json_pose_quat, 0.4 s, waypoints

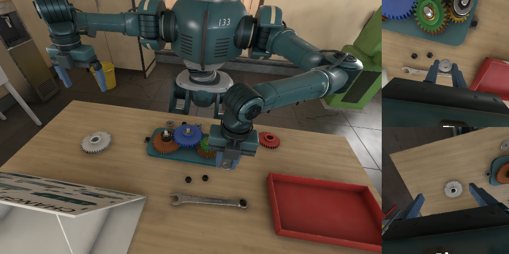R 366 -347 182, 0 -1 -100, -1 100 -1, 110. L 512 115 80, -1 0 -100, 1 100 0, 30. Base. Camera 822 56 502, -71 -10 -69, -16 99 3
{"right": {"position": [0.366, -0.347, 0.182], "rotation": [0.002, 0.004, -1.000, 0.003], "gripper": 0.110}, "left": {"position": [0.512, 0.115, 0.080], "rotation": [0.005, -0.003, -1.000, -0.001], "gripper": 0.030}, "base": [0.000, 0.000, 0.000]}

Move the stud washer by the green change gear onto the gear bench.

{"left": {"position": [0.521, 0.120, 0.021], "rotation": [0.002, -0.004, -1.000, -0.003], "gripper": 0.022}}
